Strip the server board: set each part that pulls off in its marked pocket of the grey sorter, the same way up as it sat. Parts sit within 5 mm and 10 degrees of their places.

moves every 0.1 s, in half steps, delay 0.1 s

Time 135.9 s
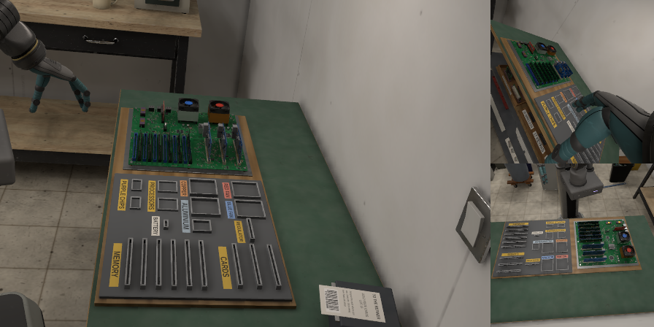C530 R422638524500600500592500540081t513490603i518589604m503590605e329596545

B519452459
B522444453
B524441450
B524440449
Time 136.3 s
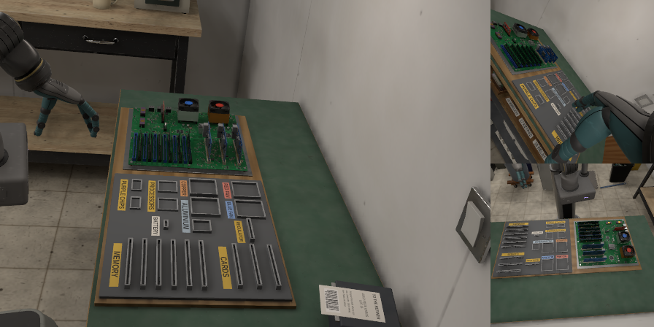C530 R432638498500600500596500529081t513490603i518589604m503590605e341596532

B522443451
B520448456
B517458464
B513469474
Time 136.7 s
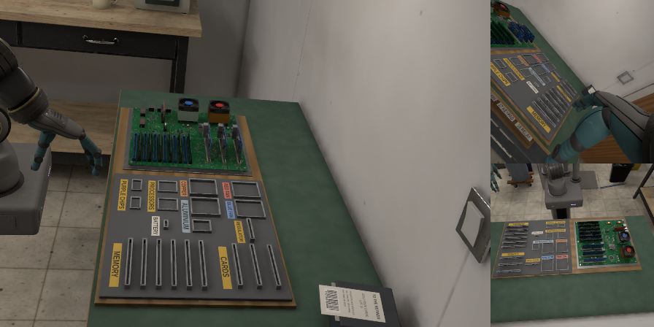C530 R439638467500600500599500516081t513490603i518589604m503590605e354596513

B507482485
hold
hold
hold
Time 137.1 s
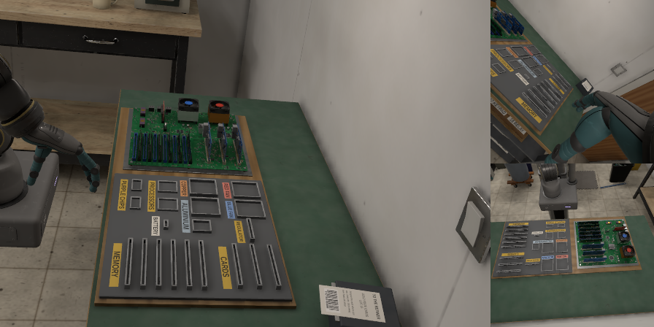C530 R440638458500600500599500512081t513490603i518589604m503590605e358596506

hold
hold
hold
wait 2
Ri501500500
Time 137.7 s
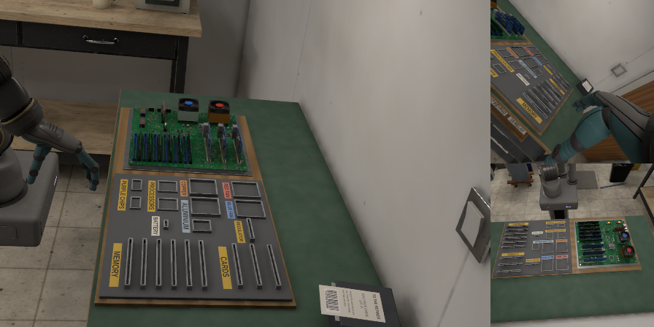C530 R440638459500600500599500512081t513490603i519589604m504590605e358596506

Ri502500500m501500500
Rm502500500
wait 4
R516504516t500502501i500495501m500498500
R533508534t500507501i500490501m500492500
R552512561t500512501i500486501m500488500
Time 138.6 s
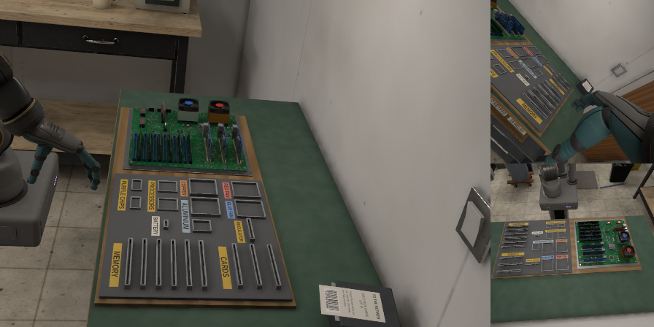C530 R441638460500600500599500512081t513490604i520586605m505589605e358596506

R564518583t500512501i500488500m500488500
R570522602i500489500m500488500
R574526616t500506499i500489500m500488500
R574528624t500503498i500489500m500488500
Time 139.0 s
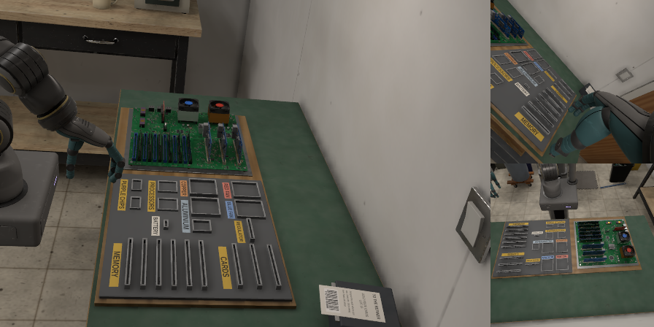C530 R451641473500600500599500512056t513504606i520570606m505574605e360594509

R570530629t500507499i500488500m500488500
R566530630t500510500i500487500m500488500
R561532633t500511500i500494500m500488500
R558532634t500511500i500494500m500495500
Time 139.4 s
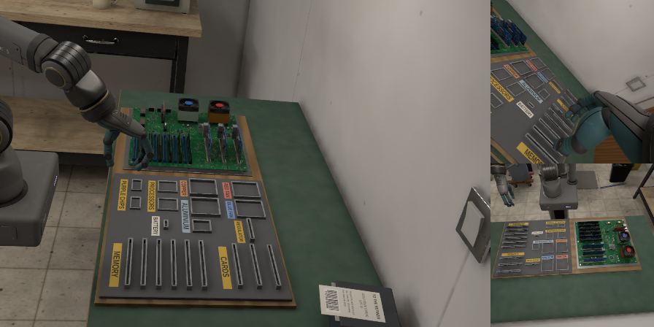C530 R463646494500600500599500512034t513512605i520556606m505559605e363592512

R556532635t500511500m500495500
R554532635i500498500m500499500
R551532636t500508498i500494498m500493498
R551532638t500501500i500499500m500498500
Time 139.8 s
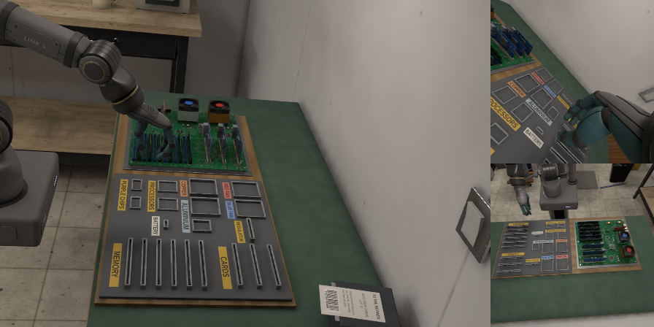C530 R472651516500600499599500512018t513523605i520552606m505553606e369590516

R548532639t500503499i500498499m500499499
R546532638t501512496i499495498m500496498
R542532637t500501500i500501500m500501500
R540532639t500501500i500500501m500499500
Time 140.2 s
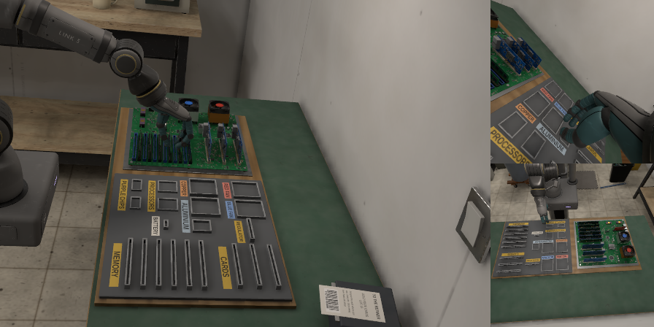C530 R480656538500600499599500512006t513531602i519547604m505549604e379588521

R539532640t500505498i500498499m500497499
R539532640t500498501i500502500m500502501
R537532640
R537532640
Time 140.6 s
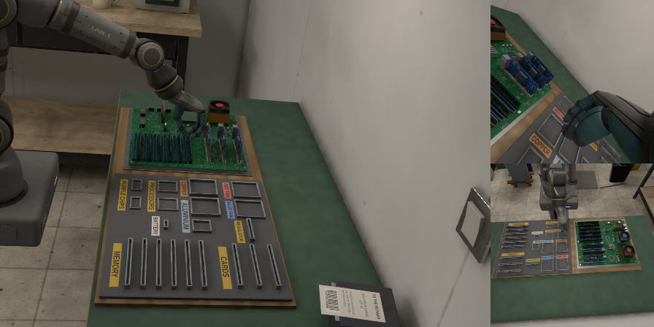C530 R487662561500600499599500512006t513531603i519548604m505549604e391588528

R535532641
R536534639
R534534637
R533532622
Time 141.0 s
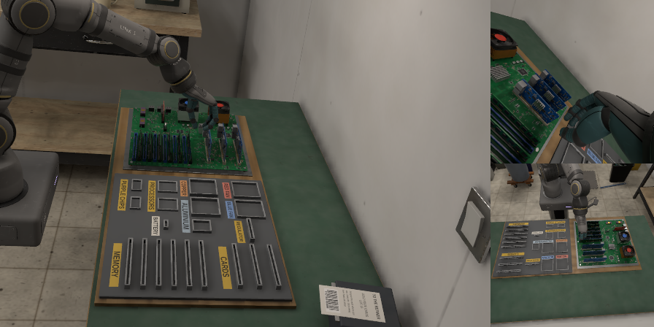C530 R493667584499600500599501512012t513527604i520551605m505552605e404592537

R528528603
R520526576
R514522548
R507516525
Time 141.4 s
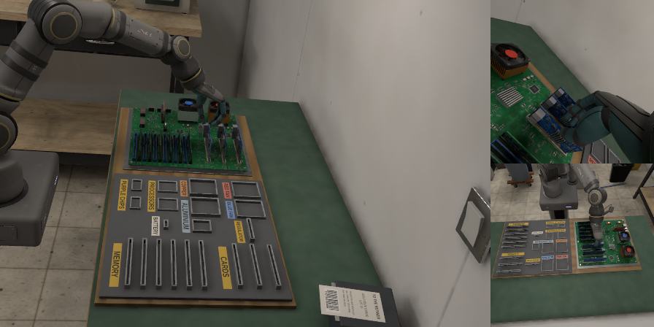C530 R497672601500600500599500512012t513527604i520551605m505552605e414599547

hold
hold
hold
hold
hold
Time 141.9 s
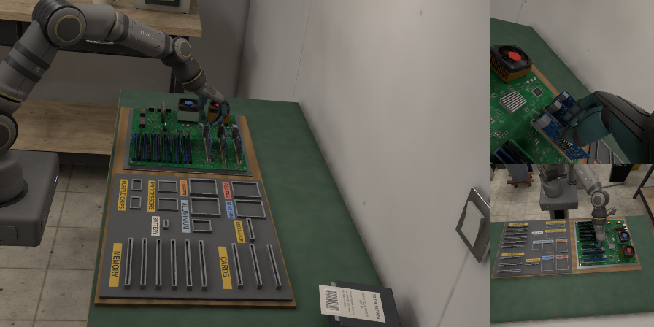C530 R498674604500600500599500512012t513527604i520551605m505552605e416601550

hold
R501498496
hold
hold
R501498496
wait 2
R501510498
R500520500
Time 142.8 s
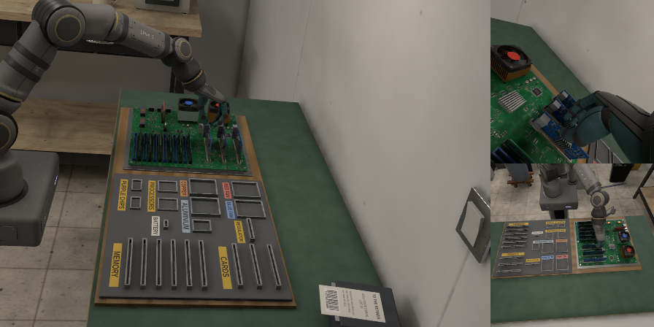C530 R498674603500600500599500512012t513527604i520551605m505552605e415601549

R500528500
R500528500
R501526498
R501524498
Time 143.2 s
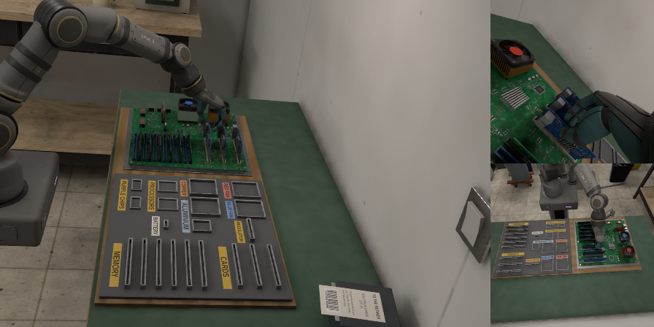C530 R498678603500600500599500512012t513527604i520551605m505552605e416602550

R501516498
hold
hold
Rt500502500i500499500m500497500
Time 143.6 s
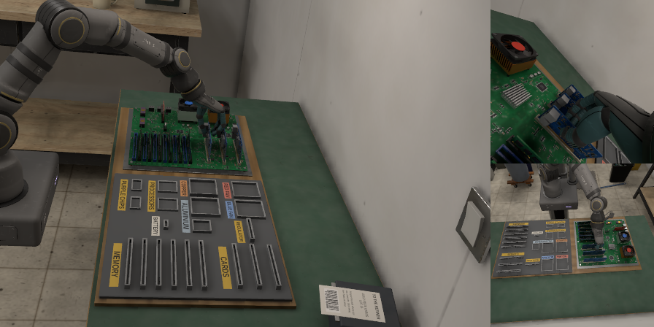C530 R498681603500600500599500512012t513527604i520551605m505552605e417603551

Rt500504500i500497500m500495500
Rm500495500
Rt500504501i500497501m500495500
Rt500503500i500497500m500495500
Rt500504500i500496500m500495500
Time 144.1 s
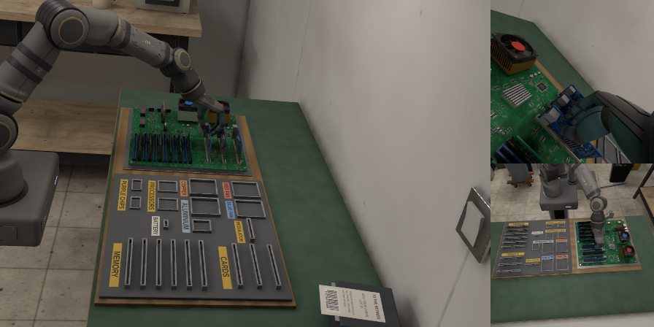C530 R498681603500600500599500512004t513531604i520549605m505547605e417603551

Rt500504500i500495500m500500499
Rt499500500i500496500
Rt500505498i500499499m500496498
R501496498t501513494i499495497m499491496
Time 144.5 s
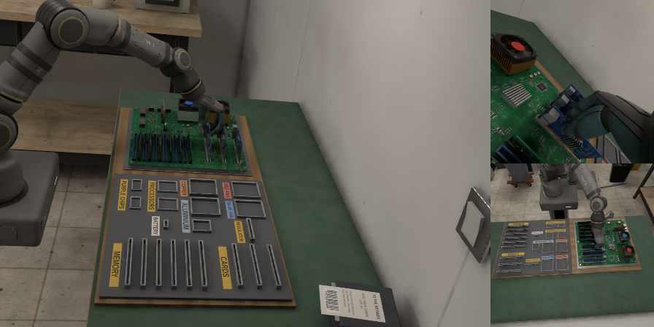C530 R498680603500600500599500512001t513532605i520545606m505546605e417603551

R501492498t502521491i498492496m499488495
R501486498t502521490i498491495m499488494
R501480498i498491496
R501470498
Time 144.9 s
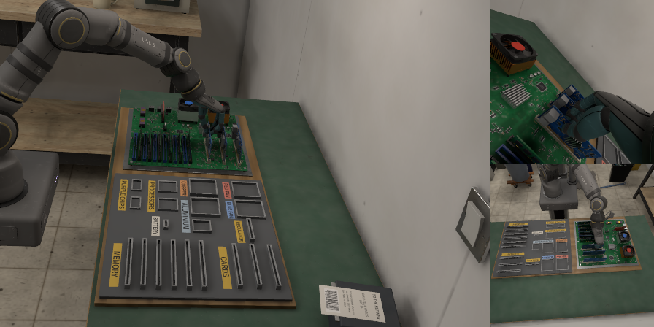C530 R498680603500600500599500512000t513534604i520544605m506544605e417603551

R499464497
R501450498
R501436498
R501430498
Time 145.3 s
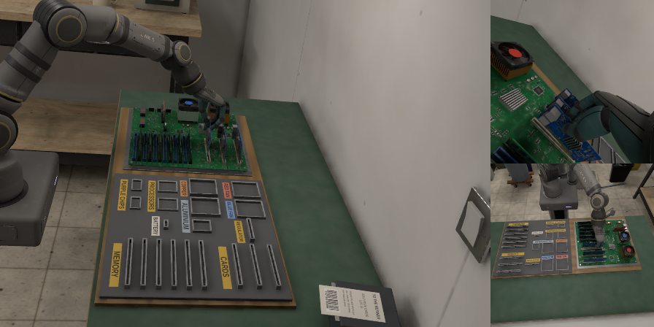C530 R498675603500600500599500512000t513534604i521545605m504544605e416602550

R499440497
R501460498
hold
hold
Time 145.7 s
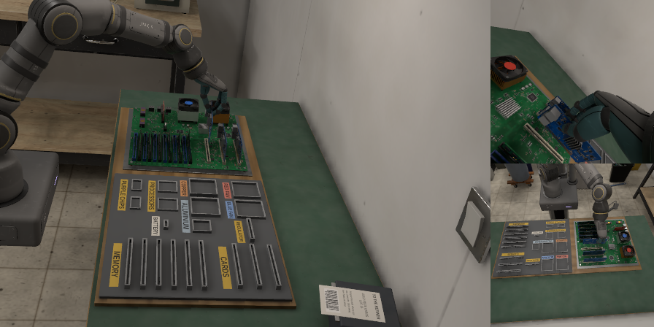C530 R498665603500600500599500512000t513534604i521545605m504544605e414600548

R501498498
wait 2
R505496478t502516494i497492497m500491496
R509494457t502513495i497494497m501493496
R515496425t501511496i498494498m501494497
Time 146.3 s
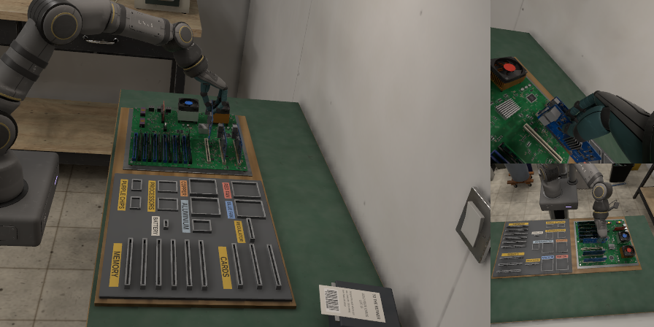C530 R498664603500600500599500512000t513534604i520545605m504544605e414600548

R519502401t501510496i499495498
R523508381t501509497i499496498m499496498
R527510370499500502500i499496498
R528512364t500508497
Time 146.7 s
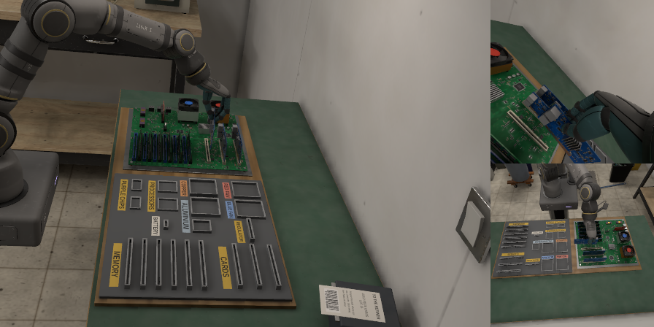C530 R501664589500600500599500512000t513533604i520545605m506544605e412596541

R527512362
R527514362t500508498i499496499
R527514362t500507498i499497499m500497499
R527514362
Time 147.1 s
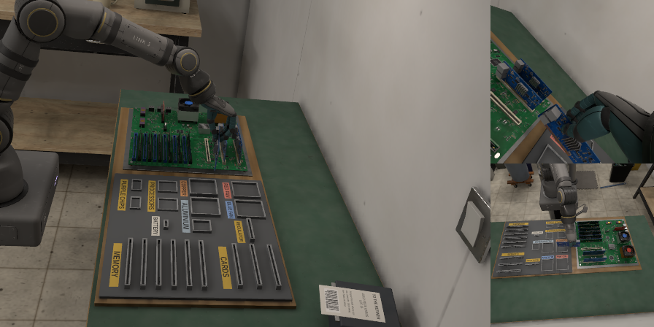C530 R505667567500600500599500512000t513533604i519545605m505544606e410594533

R527514362
R528514360
R529514362i500497499
R529514362
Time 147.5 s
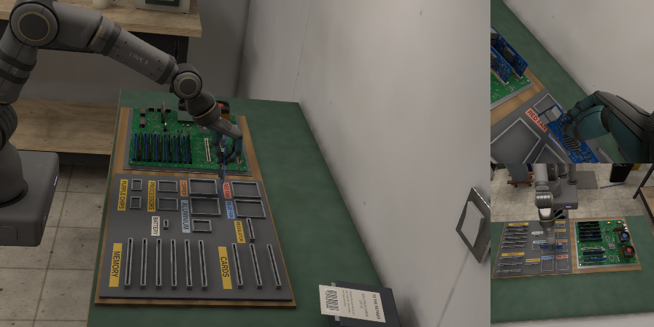C530 R509669544499600500599501512000t513533605i519545605m506544606e411594526

R529514362
R527514362
R527514362
R527514362
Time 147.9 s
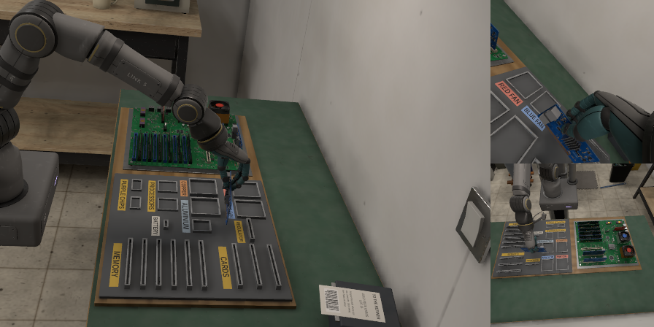C530 R513671522499600500599501512000t513533605i520545605m506544606e415596518

R528514366
R524514378
R520516397
R514518423
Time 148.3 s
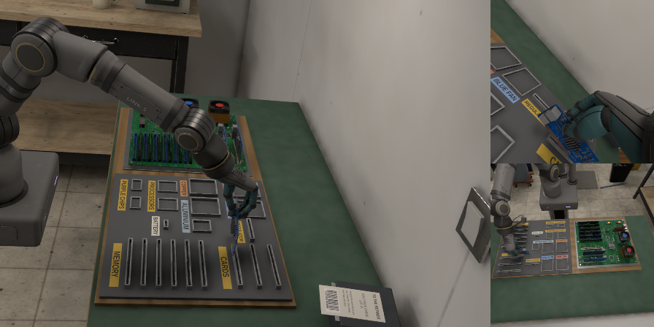C530 R518674500499600500599501512000t513533605i520545605m506544606e420601508

R510518449
R505514472
hold
hold
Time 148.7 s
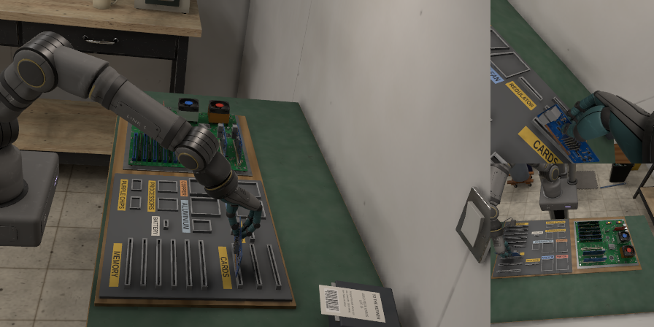C530 R519677489499600500599501512000t513533605i520545605m506544606e422605503

hold
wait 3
R501498503
hold
hold
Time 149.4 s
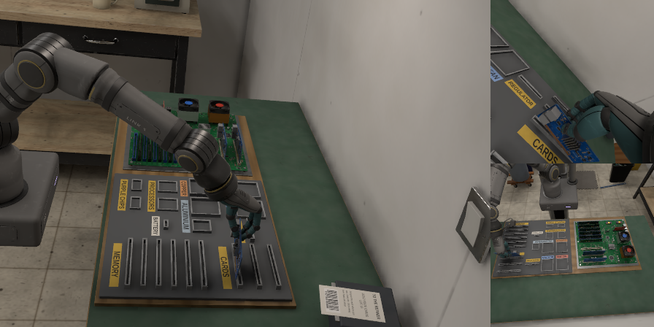C530 R519677489499600500599501512000t513533605i520545605m506544606e422605502

hold
R499502502495494494500
R499506502489488488500
R499508504489486488500
R499508502490490491500
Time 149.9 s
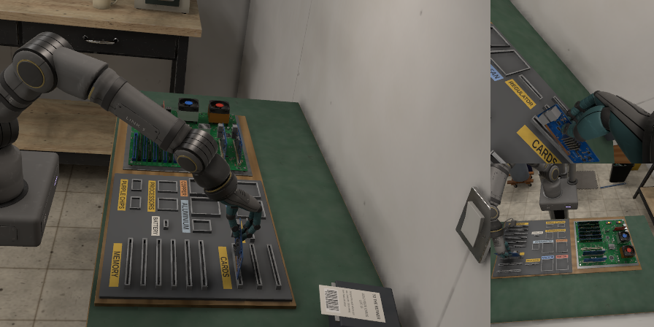C530 R519677489502600498599498515000t513533605i520545605m506544606e422605502

R499508502495494494500
R500510500
R500510500
R500508500
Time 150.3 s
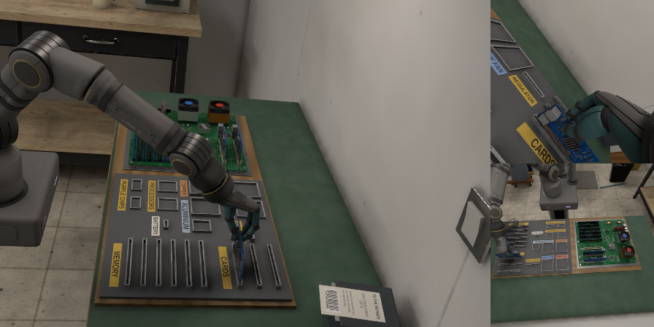C530 R519679490507600494598495519000t513533605i520545605m506544606e420604501

R500506500
R500506500
hold
hold
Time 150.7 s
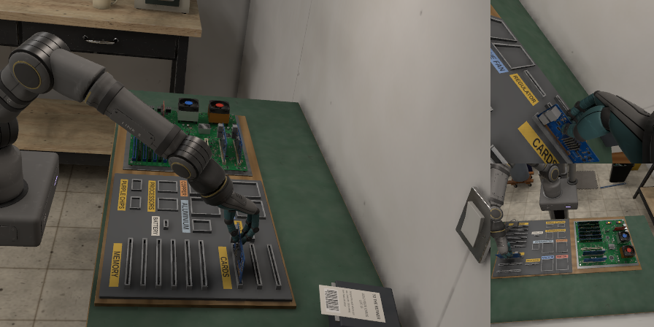C530 R519680490507600494598495520000t513533605i520545605m506544606e421605501

hold
hold
R500502500
R500506500
R500508500
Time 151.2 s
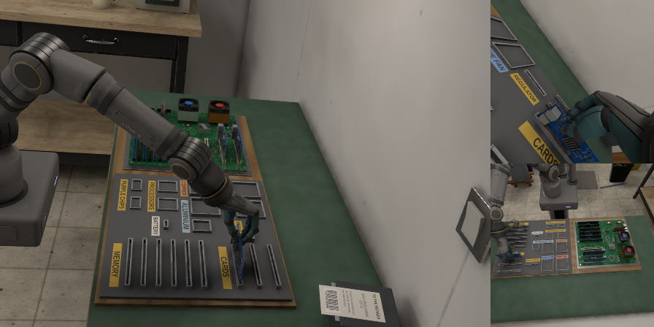C530 R519681490507600494598495519000t513533605i520545605m506544606e421605501

R500508500t501505498i500498499
Rt500502500i500499500m500499500
Rt500499500i500501500m500501500
Rt500499500i500501500m500502500
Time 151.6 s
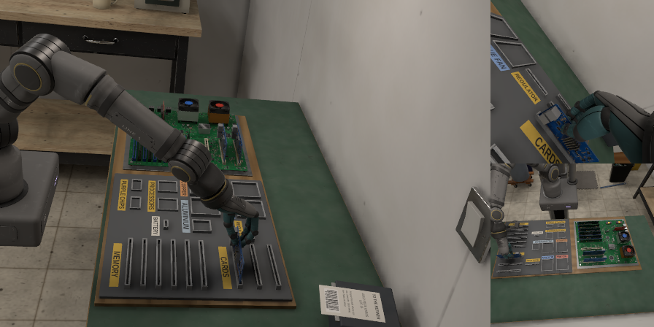C530 R519682490507600494598495520000t513533605i520546605m506544606e421605500

Rt500498500i500502500m500502500
Rt500498500i500503500m500503500
Rt500495500i500505500m500506500
Rt500496500i500504500m500506499
Rm500504499
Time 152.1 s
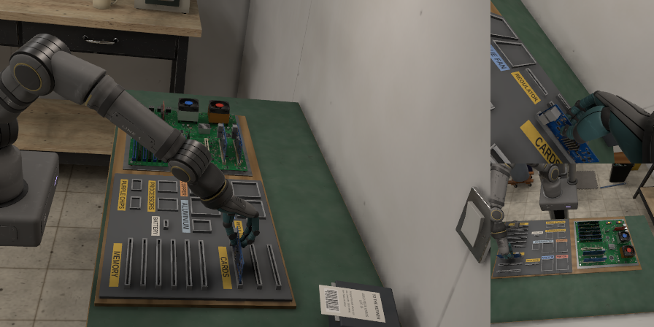C530 R519682490507600494598495519007t513529605i520549605m506548606e421605500

hold
hold
hold
R501478503
R499460508
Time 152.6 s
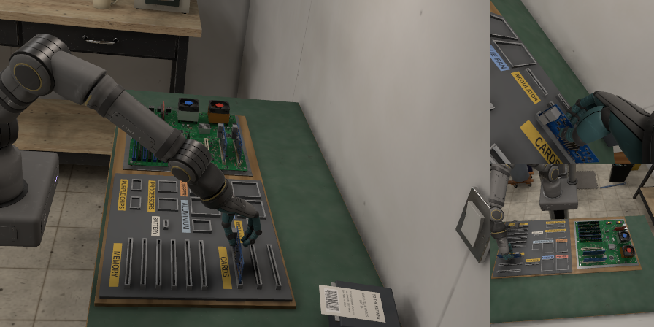C530 R519682490507600494598495519013t513527605i520552605m506552605e421605500

R496452539501502503500
R492458573
R488472610503502503500m499499500
R486484630
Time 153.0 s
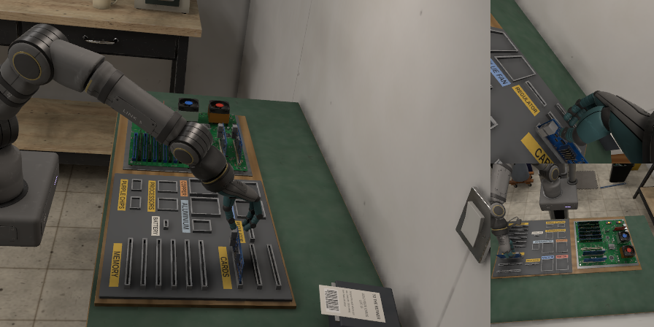C530 R519675497506600494598495519013t513527605i520552605m506552605e419602504

R485492640503502503500
R484494644
R484496644501504503500
R484496644
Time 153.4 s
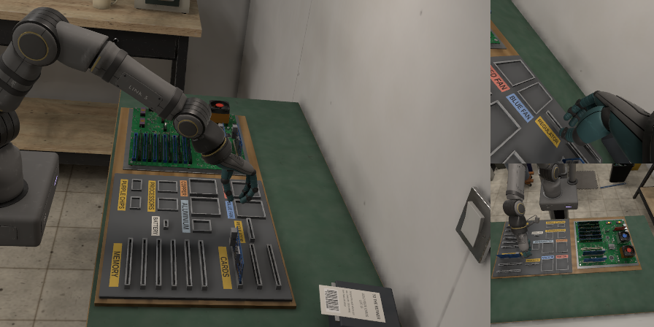C530 R517674519504600496598496518013t513527605i520552605m505551605e417598515

R484496644503504503500
R484494644
R484496644
R484496644502502501500
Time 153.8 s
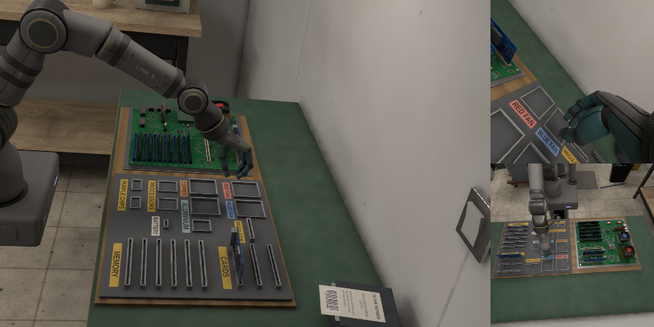C530 R514673543503600497599498516013t513527605i520552605m505551605e416596526

R484496644504502501500
R484496644503502503500
R484496644503502503500
R484496642
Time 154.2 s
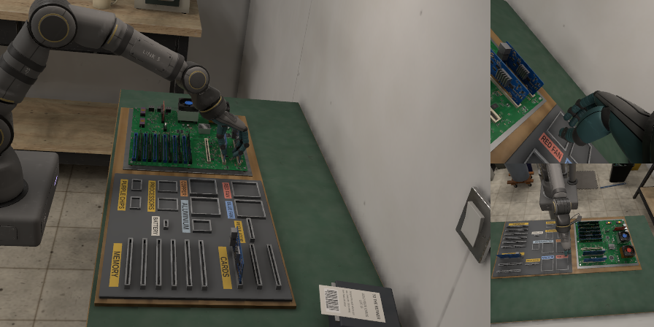C530 R512672567502600498599498515013t513527605i520552605m505551605e416597537

R482496641502504501500
R483496639504504501500
R485498627
R487502607
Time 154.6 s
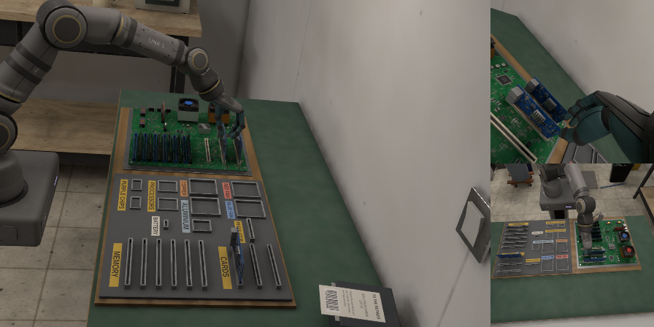C530 R509672591501600499599499513013t513527605i520552605m505551605e417602547

R492508579502502501500
R494510553
R497510529
hold
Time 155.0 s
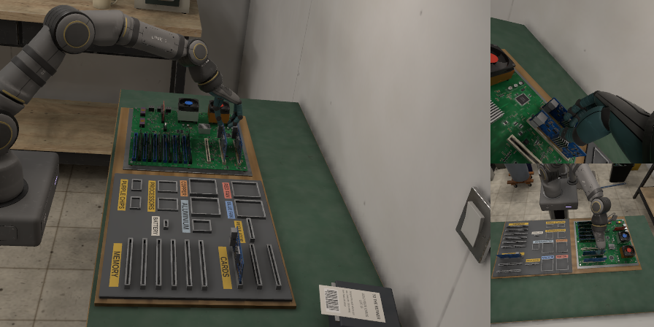C530 R508673604500600500599500512013t513527605i520552605m505551605e419607555

hold
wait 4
R499498496
hold
hold
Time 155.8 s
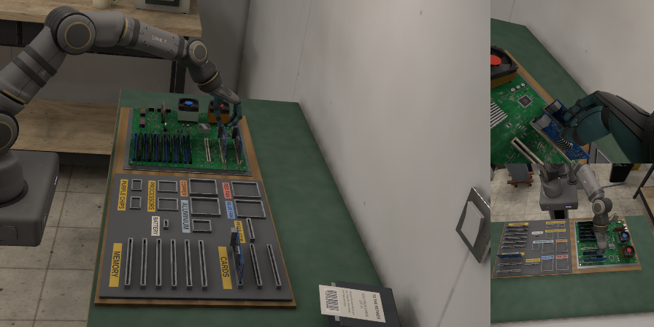C530 R508674605500600500599500512013t513527605i520552605m505551605e419607556

hold
hold
R501518498
R501536498
R501542498
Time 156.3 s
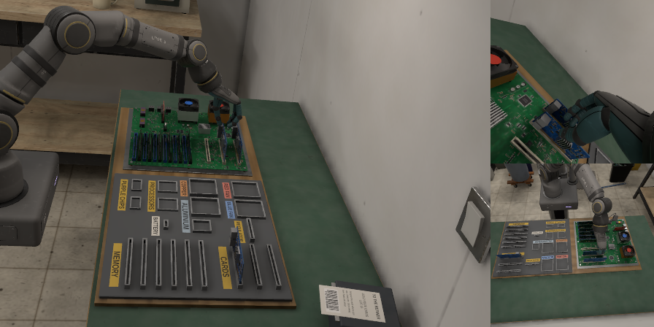C530 R508674605500600500599500512013t513527605i520552605m505551605e419607556

R501536498
hold
hold
R501502498
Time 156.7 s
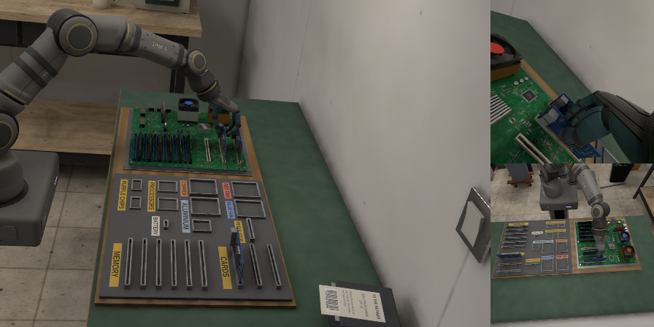C530 R508680605500600500599500512013t513527605i520552605m505551605e420609557

Rt499504500i500498500m500497500
Rt499506500i500496500m500495500
Rt500506500i500496500
Rt500506500i500495500m500495500
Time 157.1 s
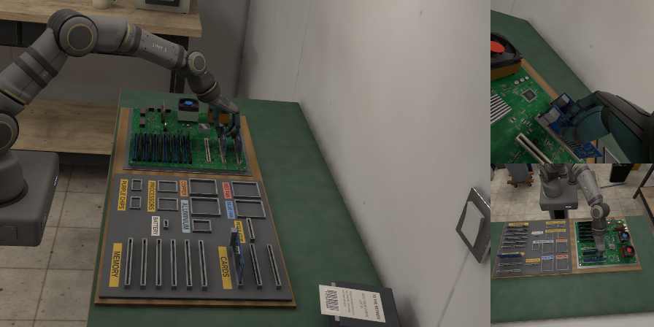C530 R508681605500600500599500512008t513529605i520550605m505549605e420609557

Rt500506500i500495500m500495500
Rt500501500i500495500m500497500
Rt500506498i499498499m500498498
Rt501514494i498495497m500494496
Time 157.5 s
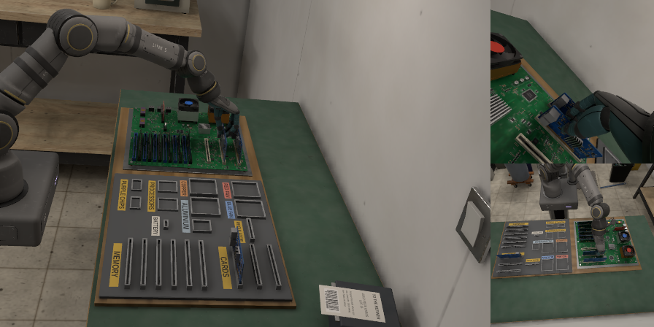C530 R508681605500600500599500512000t513533606i521546606m505546606e420609557

Rt502522490i498492496m499491494
Rt503523489i498490495m499489494
Rt503522490i498490496
hold
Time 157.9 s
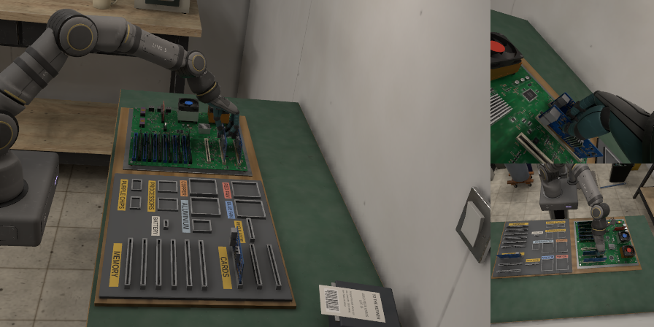C530 R508681605500600500599500512000t512535604i520545605m504545605e420609557

hold
R501494498
R501490498
R501484498
R501478498
R501468498
R499464496
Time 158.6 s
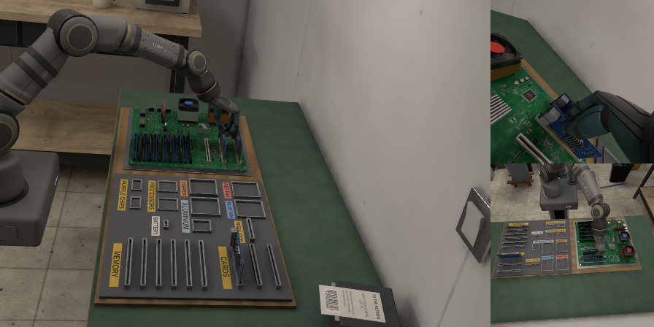C530 R508679605500600500599500512000t512535605i520545605m504545605e420609557

R501450498499500502500
R501436498
R501432498
R501440498
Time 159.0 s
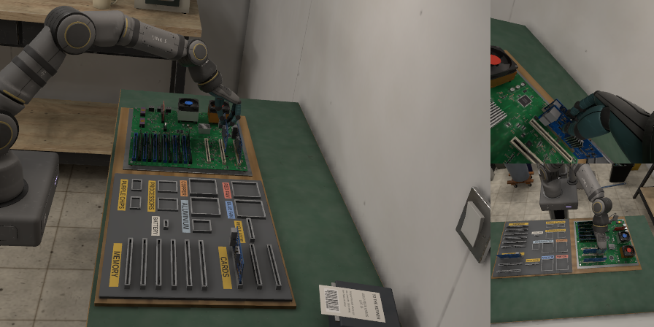C530 R508672605500600500599500512000t512535605i520545605m504545605e419607555

R501460498
hold
hold
hold
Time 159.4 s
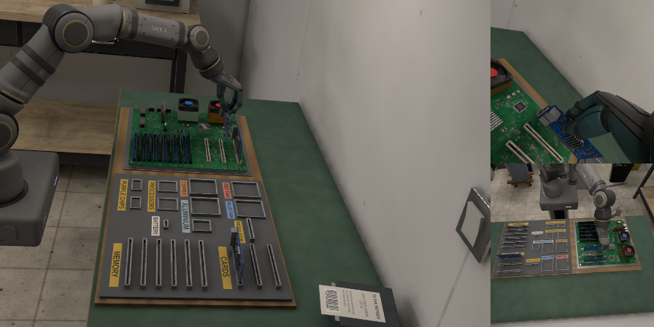C530 R508664605500600500599500512000t512535605i520545605m504545605e419606554

hold
R503496478t502518492i498492496m501492496
R508494454t502515494i498493497m501493497
R516494423t501513495i498494497m500494497
R521496400t501511496i498495498m499495498
